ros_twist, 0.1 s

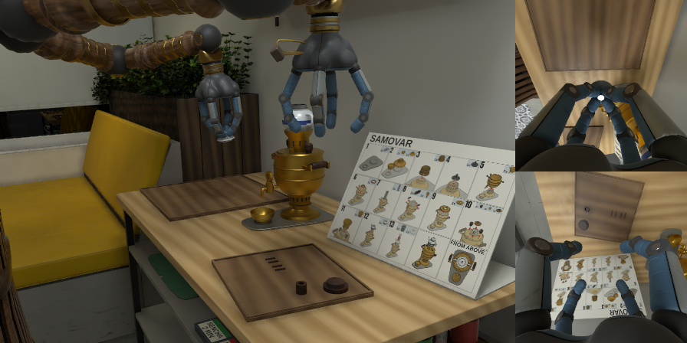R 605 -346 327, 0 0 -100, 71 70 0, 100, tips 0 -60 179, 60 0 179, 0 60 179, -60 0 179. L 615 206 252, 14 0 -99, 71 70 10, 10, tips 0 15 178, 15 0 178, 0 -15 178, -15 0 178. Base. Camera 38 -1150 451, 44 87 -22, 89 -46 -4

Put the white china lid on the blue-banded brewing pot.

right_twist: {linear: {x: -0.001, y: -0.004, z: -0.001}, angular: {x: 0.00, y: 0.00, z: 0.00}}
right_gripper: {position: 0.100}
right_thumb: {thumb_x: 0.000, thumb_y: 0.000, thumb_z: 0.000}
right_index: {index_x: 0.000, index_y: 0.000, index_z: 0.000}
right_middle: {middle_x: 0.000, middle_y: 0.000, middle_z: 0.000}
right_ring: {ring_x: 0.000, ring_y: 0.000, ring_z: 0.000}
left_twist: {linear: {x: 0.111, y: -0.151, z: 0.123}, angular: {x: 0.00, y: -0.11, z: 0.00}}
left_gripper: {position: 0.000}
left_thumb: {thumb_x: 0.000, thumb_y: 0.000, thumb_z: 0.000}
left_index: {index_x: 0.000, index_y: 0.000, index_z: 0.000}
left_middle: {middle_x: 0.000, middle_y: 0.000, middle_z: 0.000}
left_ring: {ring_x: 0.000, ring_y: 0.000, ring_z: 0.000}
cmd_vel: {linear: {x: 0.000, y: 0.000}, angular: {z: 0.00}}
